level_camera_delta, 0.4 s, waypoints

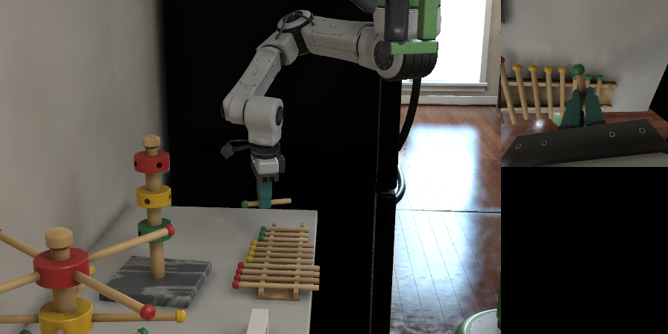R 27 557 1625, -1 99 15, -17 -14 97, 11. Base. Camera 671, 0 28 96, 100 1 0

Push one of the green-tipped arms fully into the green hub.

R424466376526459510489 B500500500
